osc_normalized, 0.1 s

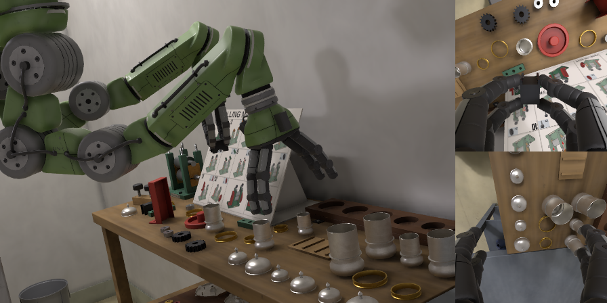R 380 -500 183, 15 -15 -98, 99 1 14, 126, tips 18 -74 147, 18 74 147, -18 74 147, -18 -74 147. L 507 -24 221, -1 0 -100, 34 94 0, 18, tips 19 15 146, 18 -19 146, -18 -18 146, -18 16 145. Base. Camera -185 -1307 430, 48 86 -16, 85 -50 -17

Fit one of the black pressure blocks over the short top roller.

[0.000, 0.000, 0.000, 0.000, 0.000, 0.000, -1.00, 0.000, 0.000, 0.000, 0.000, 0.000, 0.000, 0.000, 0.000, 0.000, 0.000, 0.000, 0.000, 0.066, 0.130, 0.002, 0.006, -0.002, 0.024, 0.95, 0.000, 0.000, 0.000, 0.000, 0.000, 0.000, 0.000, 0.000, 0.000, 0.000, 0.000, 0.000, 0.000, 0.000, 0.000]
